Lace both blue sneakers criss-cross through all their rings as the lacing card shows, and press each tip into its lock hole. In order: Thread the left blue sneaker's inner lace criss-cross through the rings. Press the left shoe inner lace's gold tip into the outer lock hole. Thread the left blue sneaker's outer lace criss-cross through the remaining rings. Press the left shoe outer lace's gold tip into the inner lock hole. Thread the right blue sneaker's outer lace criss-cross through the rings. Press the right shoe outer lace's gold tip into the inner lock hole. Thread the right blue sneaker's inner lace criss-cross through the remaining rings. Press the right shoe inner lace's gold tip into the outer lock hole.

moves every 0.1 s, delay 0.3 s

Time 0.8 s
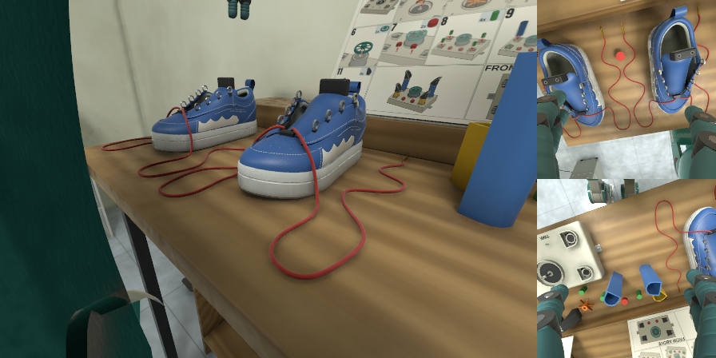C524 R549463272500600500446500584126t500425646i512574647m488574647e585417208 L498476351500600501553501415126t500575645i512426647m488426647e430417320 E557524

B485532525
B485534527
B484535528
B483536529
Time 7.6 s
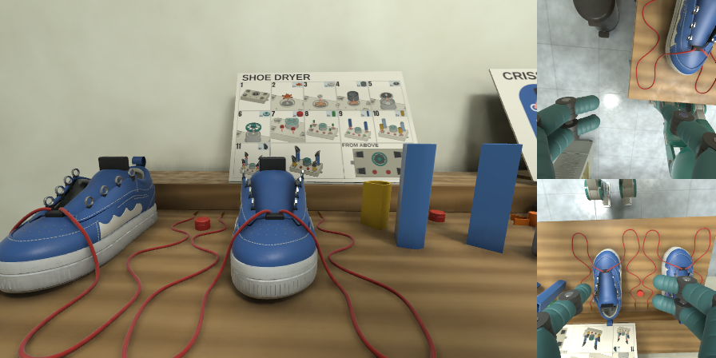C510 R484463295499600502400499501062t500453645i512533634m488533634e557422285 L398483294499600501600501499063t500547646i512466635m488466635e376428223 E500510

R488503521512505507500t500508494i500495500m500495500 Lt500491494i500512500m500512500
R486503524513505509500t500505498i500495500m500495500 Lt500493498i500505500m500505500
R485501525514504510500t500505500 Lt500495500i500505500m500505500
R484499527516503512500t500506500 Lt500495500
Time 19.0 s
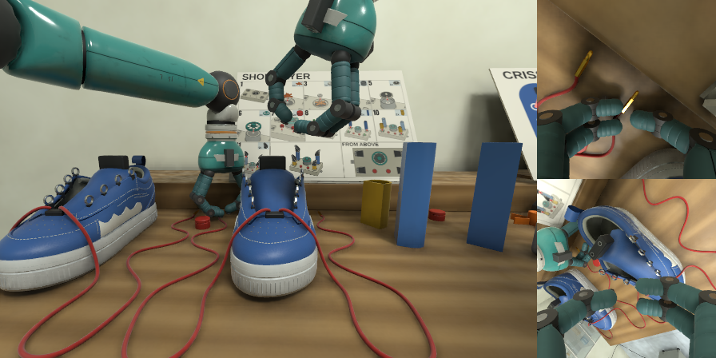C510 R508501321466591524566542438018t500482630i512517630m488517630e601460289 L478540359500600500585500553007t500512629i512489631m488489631e431477301 E500510

hold
Lt500495500i500506500m500504501
R500500500
Lt500495500i500506499
L501503500t500496500i500506499m500504501
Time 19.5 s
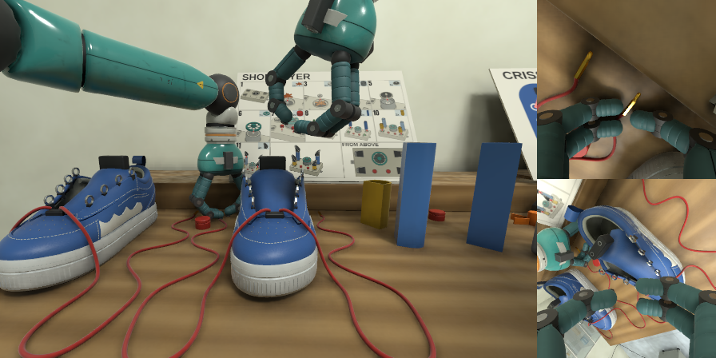C510 R509501321466591524566542438018t500482630i512517630m488517630e601460289 L478541359500600500585500552006t500512629i512489631m488489630e431478301 E500510

L501501500t500501500i500501500
L501497500m500503501
L501493501m500503501
L500491501m500504501
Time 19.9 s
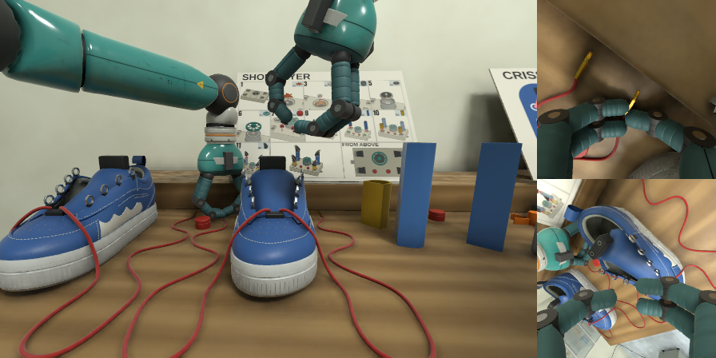C510 R508501321466591524566542438018t500482630i512517630m488517630e601460289 L478541359500600500585500552000t500507630i512495631m488494629e431478301 E500510

L500490500t500499499i500501499m500499500
L500491499t500497498i500503498m500500499
L500493500t500495497i500504498m500501498
hold
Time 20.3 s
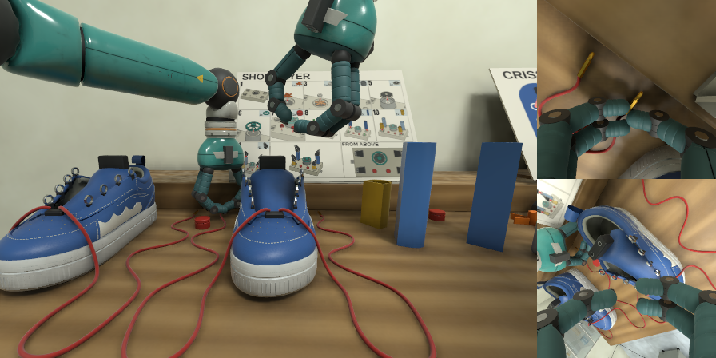C510 R508501321466591524566542438018t500482630i512517630m488517630e601460289 L478538359500600500585500552000t500509630i512495631m488497631e431477301 E500510

Lt500497499
Lm500501500
hold
R500500500497504499500 L500494498
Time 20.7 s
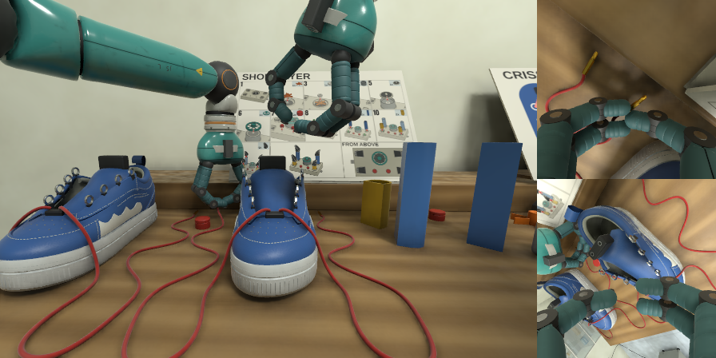C510 R509501321466591524566542438018t500482630i512517630m488517630e601460289 L478536359500600500585500552000t500507629i512496630m488497629e431475301 E500510

R499500500492509498500 L500483495
R499500500491511498500 L500475492500503500500
R499500501492510498500 L499475488501507500500
R500500501495506499500 L498477485502511500500
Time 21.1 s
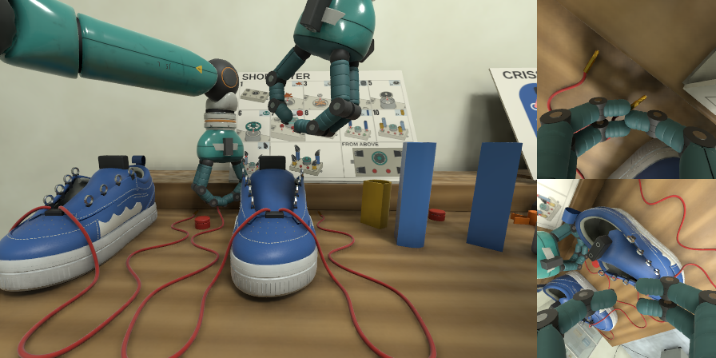C510 R509501321467592523564539434018t500482630i512517630m488517630e600460290 L478534358500600500585500553000t500507629i512496631m488497630e430475301 E500510

R500500500497502499500 L498479482504515501500
R501500500499501500500 L498480480504517501500
L497481480504518501500
R500501498 L498483481504518501500
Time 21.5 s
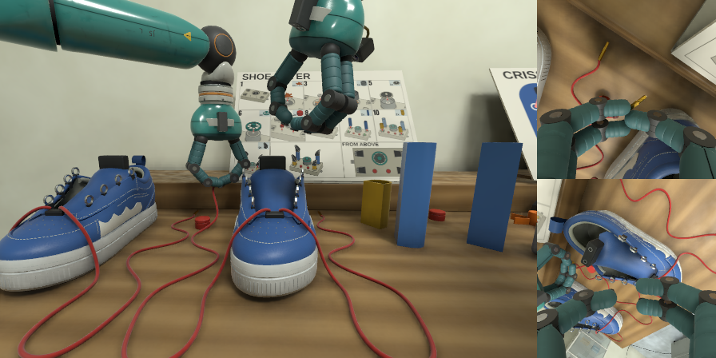C510 R508501321472594517556530423018t500482630i512517630m488517630e596459292 L477523352500600503591499541000t500507629i512496631m488497630e425469300 E500510

R499503496 L500487481504518501500
R500505494 L502492481504518500500
R500507492 L504497481504518500500
R500508490 L506501481504518501500e490495495
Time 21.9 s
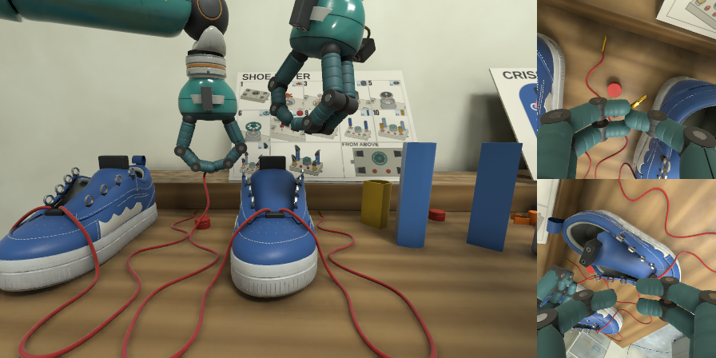C510 R508501320472594516556530423018t500482630i512517630m488517630e596459292 L477516344499599511599499515000t500507629i512496631m488497630e416464297 E500510

R500509488 L507502482504518501500e492497496
R500510487 L507502482504518501500e491500496
R499510488 L506504481504518501500e493502497
R499509488 L507503482504518501500e493501497
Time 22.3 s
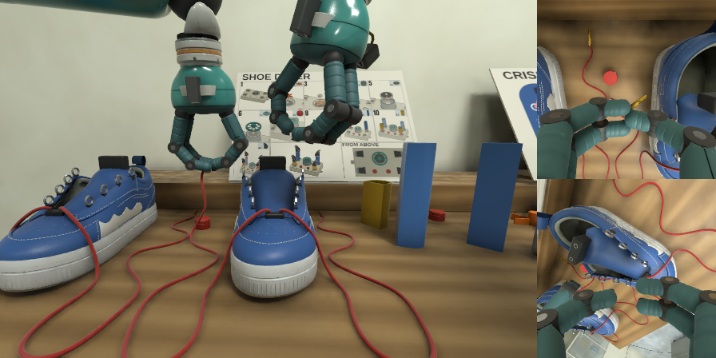C510 R508504317472594517556530423018t500482630i512517630m488517630e597460291 L479515336502598518599500488000t500507629i512496631m488497630e411463295 E500510

R499509488 L507503482504518501500e493501497
R500510488 L507503481505518500500e494502497
R500509488 L506503482505518500500e492500496
R500509488 L506503482504518501500
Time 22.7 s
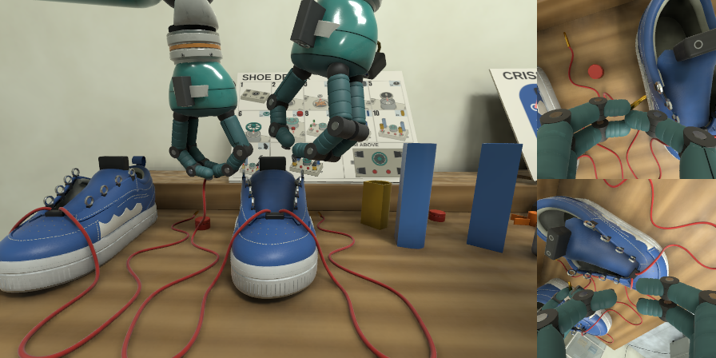C510 R508508311472594517556530423018t500482630i512517630m488517630e598462291 L482516328506597523592504461000t500507629i512496631m488497630e408463293 E500510

R499509488 L507503482504518501500
R500509488e499501500 L507503482504518501500
R500509488 L506503482504518501500
R500507491 L505502486503514500500
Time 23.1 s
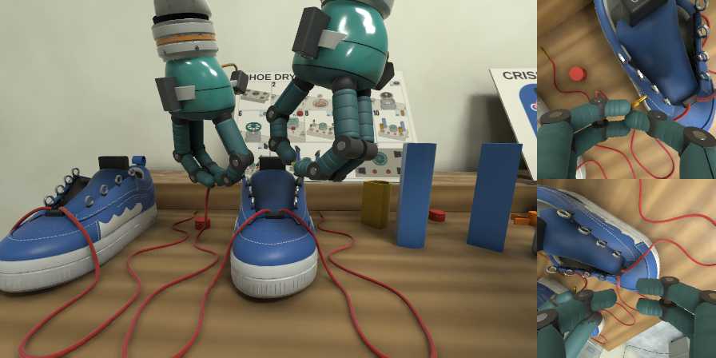C510 R508512306472594517556530423018t500482630i512517630m488517630e599463291 L485517320512595528578509438000t500507629i512496631m488497630e405463292 E500510

L502501494502506500500
hold
L500500500
hold
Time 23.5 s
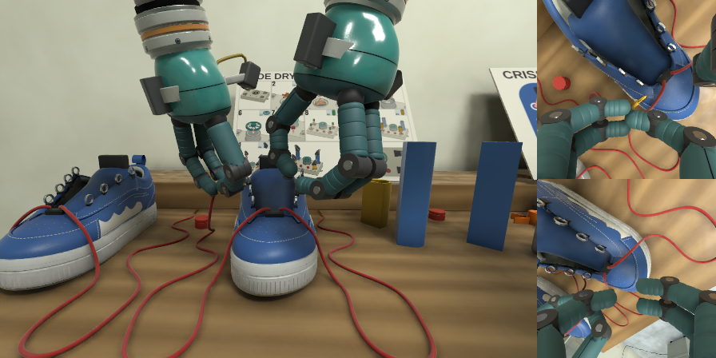C510 R508515302472594517556530423018t500482630i512517630m488517630e599464291 L487518313517594530562513423000t500507629i512496631m488497630e403464291 E500510

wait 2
R497505501501501498500 L500503502500501501500
R493509502502501496500 L500507505501501503500
R492511503503501496500 L499509506502501504500
R493511503503501496500 L499508506502501503500
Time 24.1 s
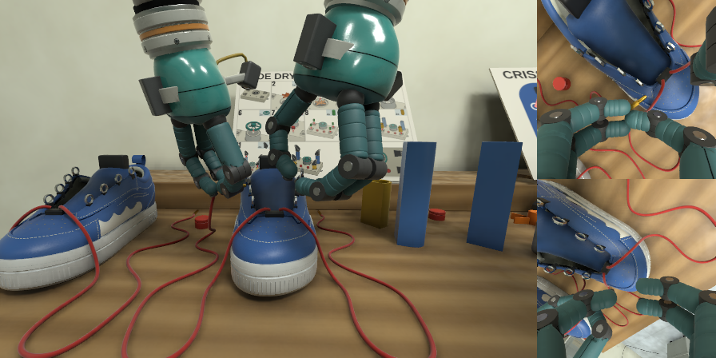C510 R508515302472594517556530423018t500482630i512517630m488517630e599464291 L487518313517594530562514423000t500507629i512496631m488497630e403464291 E500510

R493511502504501496500 L499507506501501503500
R493510502503501496500 L499507505501501503500
R495506502502500498500 L500505503
L500502501500500501500
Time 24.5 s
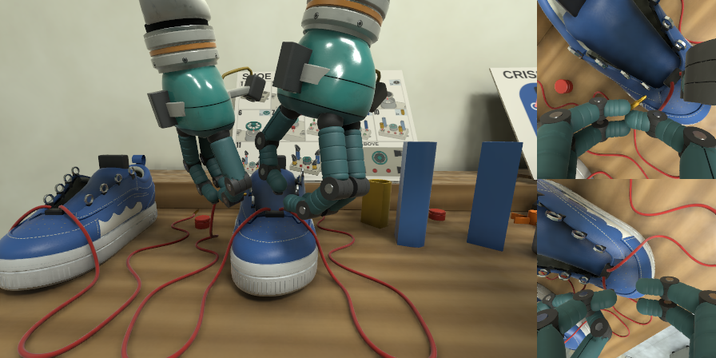C510 R505520303477595520556530423018t500482630i512517630m488517630e593465294 L487521316513594532560518422000t500507629i512496631m488497630e405465292 E500510

hold
hold
L502501501502498494500
R500501501499500501500 L504503501503497490500
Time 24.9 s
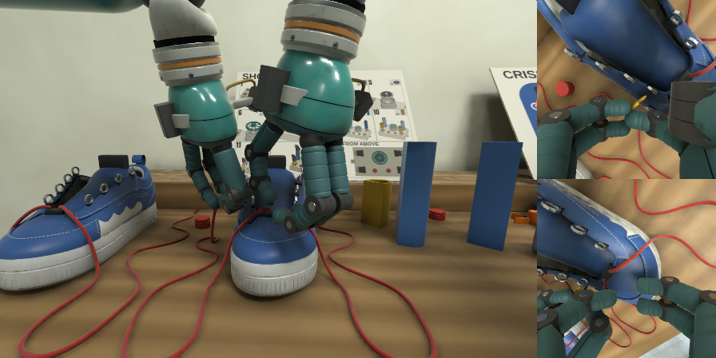C510 R503522304481595524557530424018t500482630i512517630m488517630e589466296 L487523317511594532559520422000t500507629i512496631m488497630e406466293 E500510

R499501507497499506500 L502503501502498493500
R498501515495499511500t500504500i500496500m500496500 L502501500
R502498517497499508500t500505500 L505500500500500499500
R505494516499500503500i500496500m500496500e510497495 L509499499
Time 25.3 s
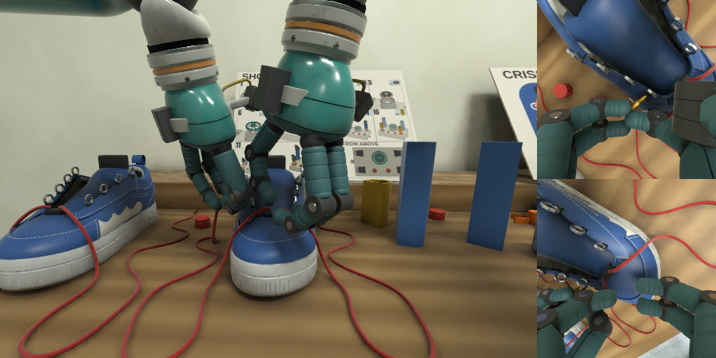C510 R503523304480595523557530423018t500482630i512517630m488517630e590466296 L488524318517592535562518424000t500507629i512496631m488497630e404467292 E500510

R506492515t500499500i500500501m500500501e507493496 L509499498
R505493514t500501499i500499500m500499500 L509499498500500499500
R501499510500500499500t500502500i500497500m500497500 L506500498499502495500
R496502505500501498500t500501499i500499499m500499499 L503499499498505489500
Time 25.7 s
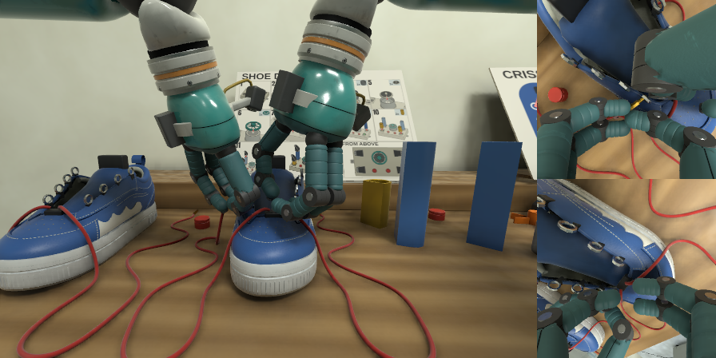C510 R503522310470594518554533423011t500486630i512514630m488514630e596469293 L490524317519592535563516424000t500507629i512496631m488497630e404468292 E500510

R493504502500501497500t500502499i500497499m500497499 L501499500498506486500
R492505503500501497500t500500499i500499500m500499500 L501500500498505486500
R493505503499501497500t500502500i500498500m500498500 L501500500497505486500
R494504503499501497500t500503499i500498499m500498499 L501500500498505487500
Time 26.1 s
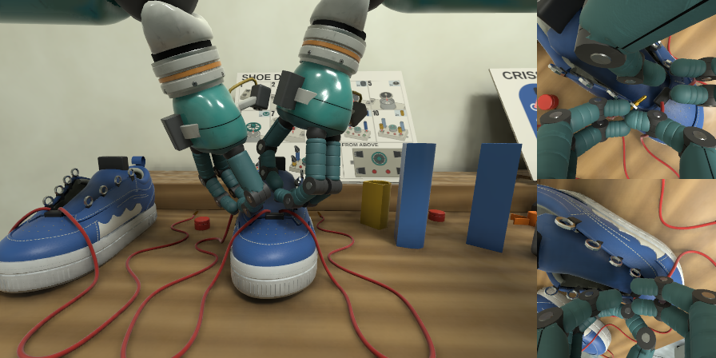C510 R504521315471594518554532422008t500487629i512512630m488512630e595468293 L493524317528590533561510422000t500507629i512495631m488497630e402470291 E500510

R494504503t500500501i500500501m500500501 L501499500499504492500
R495504502 L500499500500502497500
Ri500501501m500501501 L501499500500500499500
L501499500
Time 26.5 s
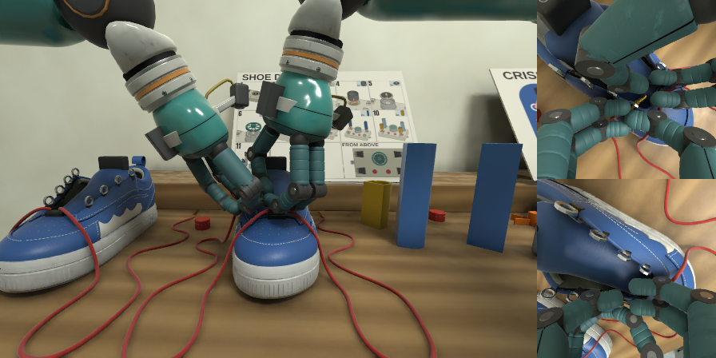C510 R501523316476595518554528421004t500489628i512510630m488510630e589468296 L494524316547584527556496417000t500507629i512495631m488497630e393475285 E500510

R499502500500500500500t500499502
hold
Rt500498502
R498502499
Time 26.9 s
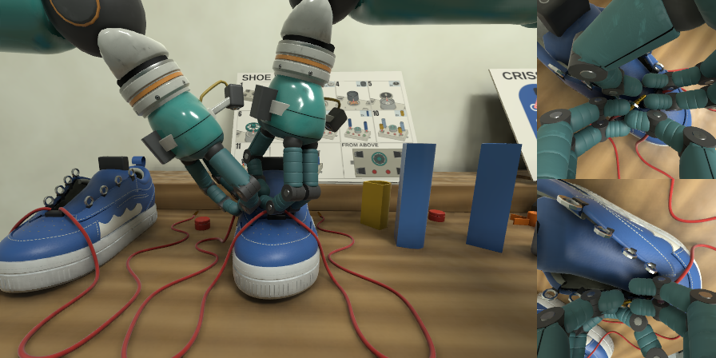C510 R500524316476595518554528421005t500489628i512511631m488511630e588469296 L494524316550582526554494416000t500507629i512495631m488497630e392475284 E500510

R498501499t500503501i500496500
Rt500504500i500495500
Rt500505500i500495500
R498502499t500504500i500495500
Rt500504500i500495500
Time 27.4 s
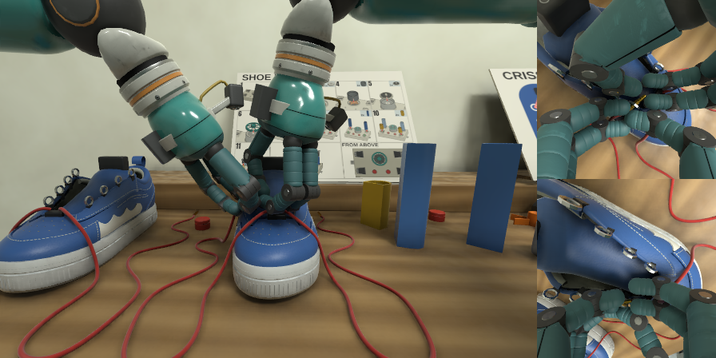C510 R500523316476595518554529421003t500490630i512509631m488511630e588468296 L494524316550582526554494416000t500507629i512495631m488497630e392475284 E500510

Rt500504501i500495500
Rt500504500
Rt500500499i500497498m500498499
Rt500502498i500495497m500496499
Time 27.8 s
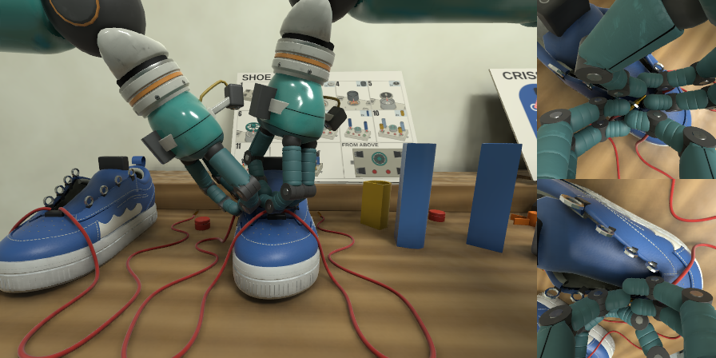C510 R500523317476595519554529421000t500495629i512504631m488511631e588468296 L494524316550582526554494416000t500507629i512495631m488497630e392475284 E500510

Rt500503497m500495498
Rt500503498i500495497 Lt500499499i500501499m500499500
Rm500497499 Lt500502499i500498499m500496500
Lt500504500i500495500m500493501
Lt500504500i500495500
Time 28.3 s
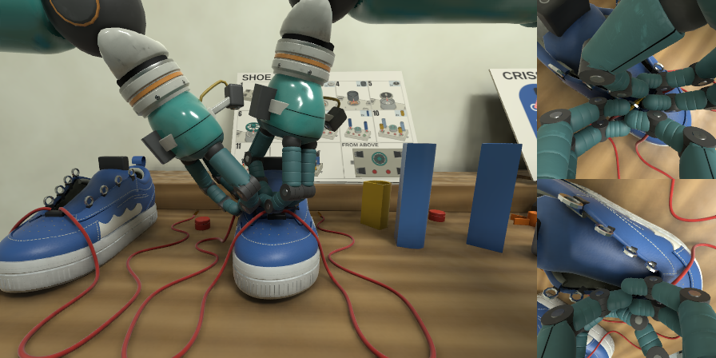C510 R500523316476595518554529421000t500497629i512503631m488509630e588468296 L494524316550582526554494416000t500507629i512495631m488497630e392475284 E500510

Lt500504500i500495500
L499499501i500495501
L497496500
R499501499499500499500 L495494499499501500500t500504500i500492501m500496499
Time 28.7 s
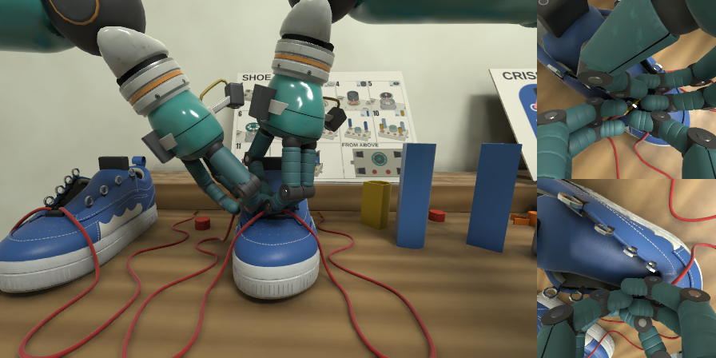C510 R500523316476595519554529421000t500497628i512503631m488509630e588469296 L494524316550582526554494416002t500511629i512492630m488491631e392475284 E500510

R500501498498502495500 L492496500497505499500i500494501
R500501498496505491500 L490499502494509497500t500502500i500498500m500497500e491496492
R501501498495506489500t500502499i500496498 L490500504492511495500i500501500
R501501498494506488500 L490501505492512494500
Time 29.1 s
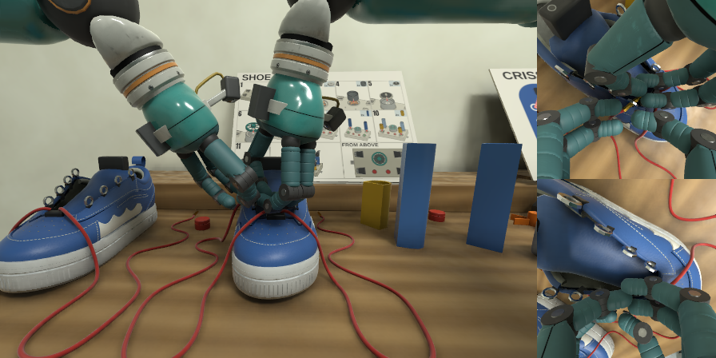C510 R500524316478596518554527420000t500497629i512503631m488508630e588468296 L492522316551582525553493415010t500514629i512486631m488488630e391474284 E500510

R501501498494507488500 L490501506492512495500
R501500498494507488500 L491501505492512495500
R501500499496504492500 L495501502495508496500
Rm500499500
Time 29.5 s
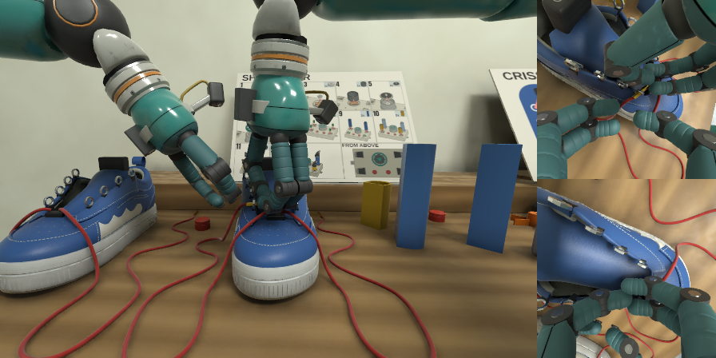C510 R501524315495599512550512414000t500497629i512503631m488508630e579466299 L488522317559580506537480409012t500515629i512485631m488486631e387475280 E500510

Rt500501499i500497498
Rm500500499
Rm500500499
hold
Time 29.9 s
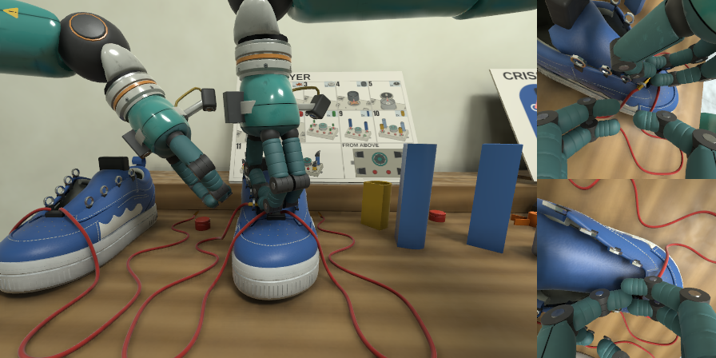C510 R501524315505600507546504411000t500497629i512503631m488508630e573464300 L486522318563578496527473408012t500515629i512486631m488486631e387478280 E500510

R502500499t500503499i500496498m500499500
R504499499
R505499498
R506499498
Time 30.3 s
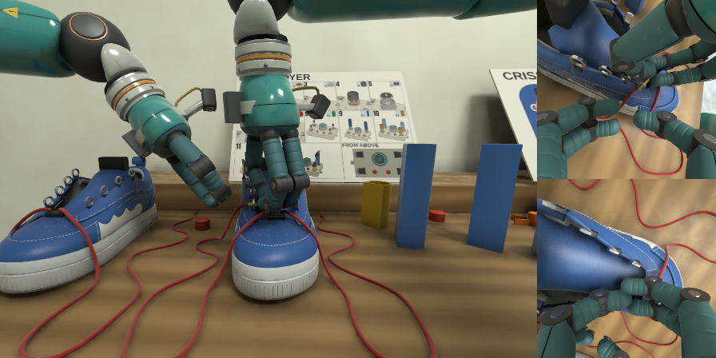C510 R501524314505600507546504411000t500496629i512503631m488508630e573464300 L486522318563578496528473408012t500515629i512486631m488486631e387478280 E500510

R505498497
R503497495
R501498496
hold
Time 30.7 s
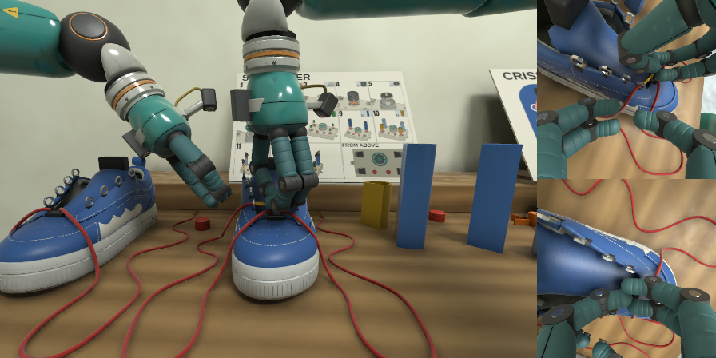C510 R504524314505600507546504411000t500497629i512503631m488508630e575464300 L486522318563578496528473408012t500515629i512486631m488486631e387478280 E500510

hold
R501500500
R502500499
R503500499
R505500500
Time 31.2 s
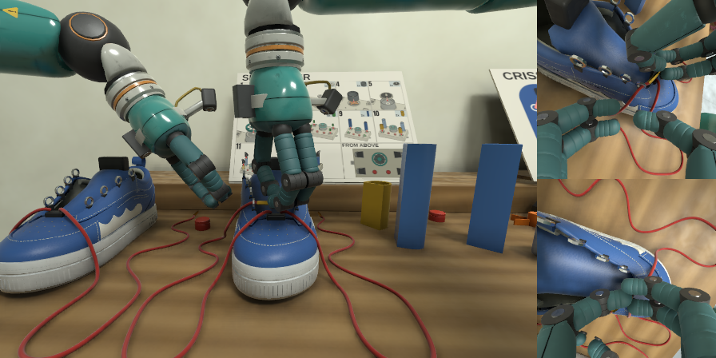C510 R504523312505600507546504411000t500497629i512503631m488508630e576464299 L486522318563578496528473408012t500515629i512486631m488486631e387478280 E500510

R506500500
R506500500 L501499500500499501500
R506497501502497501500 L503496499503496502500
R504494501504493502500 L506494497505493503500
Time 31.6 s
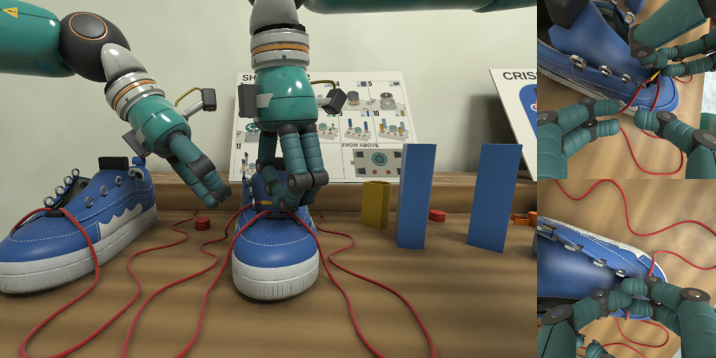C510 R506523312505600507546504411000t500497629i512503631m488508630e577464299 L486522318563578496528473408012t500515629i512486631m488486631e387478280 E500510

R503492501506489503500 L508492495507490505500
R502491501507488503500 L510491494508488506500
R503490501507487503500 L511489494509488505500
R502491501506488502500 L511490494509489505500
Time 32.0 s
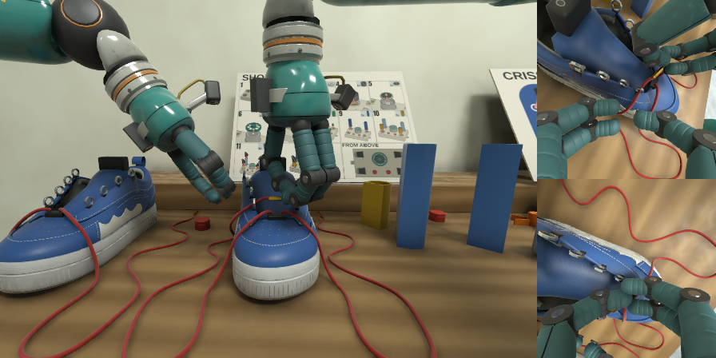C510 R508521313502599511552509415000t500497629i512503631m488508630e581463298 L488520317560580505536479409012t500515629i512486631m488486631e387475280 E500510

R501495501504493501500 L507493496506492503500
hold
hold
R500500500
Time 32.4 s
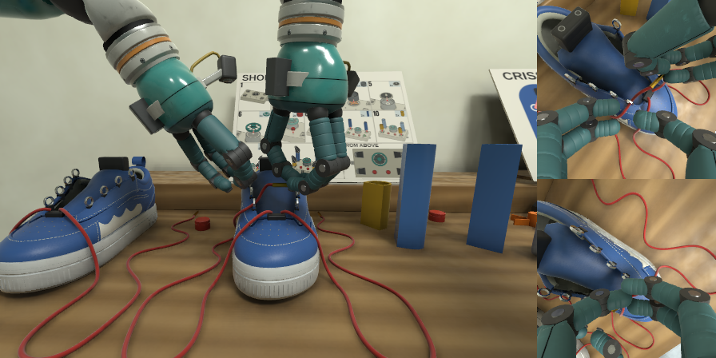C510 R509517313495598521566518427000t500497629i512503631m488508630e586461296 L492516315551582525552494415012t500515629i512486631m488486631e390469283 E500510

hold
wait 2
R501500500
hold
hold
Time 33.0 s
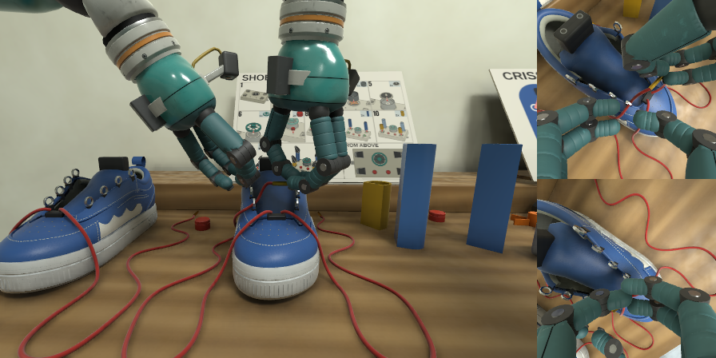C510 R509517313495598521566519427000t500497629i512503631m488508630e586461296 L492516315551582526553494415012t500515629i512486631m488486631e390469283 E500510

hold
L509499497497503497500t500499500i500501500m500501500e504499503
L518499495493505494500t500497499i500503499m500503499
L520499495493505494500t500499500i500501500m500501500
L516501496495504496500t500498499i500502499m500502499
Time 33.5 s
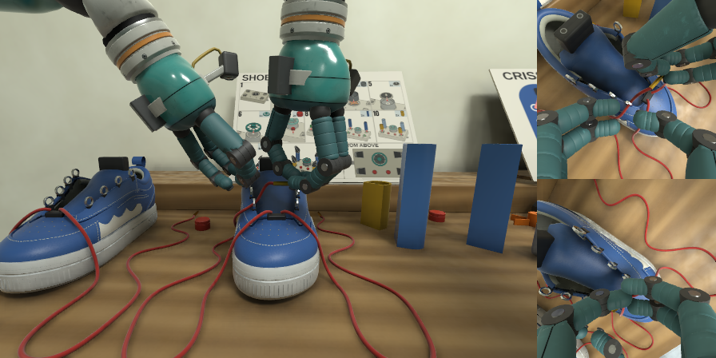C510 R509517313495598521566519427000t500497629i512503631m488508630e587461296 L492516315551582526553494415012t500515629i512486631m488486631e390469283 E500510

L512504498497502497500t500500501i500501500m500501500
L508505500499501499500t500498499i500502499m500502499
L504504500t500497499i500503499m500503499
Lt500500501i500500501m500499501
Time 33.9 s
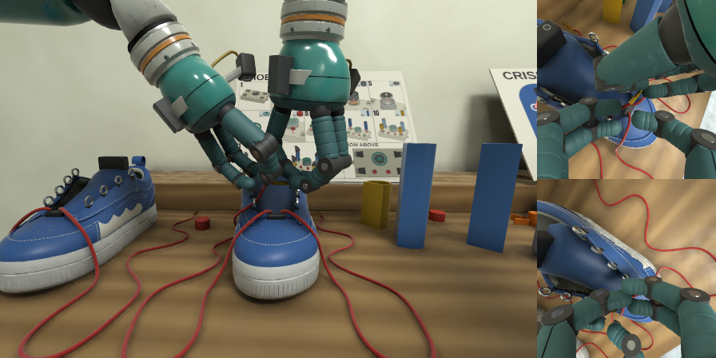C510 R509517313495598521566519427000t500497629i512503631m488508630e587461296 L500516313558580515546483413009t500514629i512487630m488488630e394471286 E500510

Lt500501501
L500500500m500498501
hold
Lt500496500i500504500m500504500
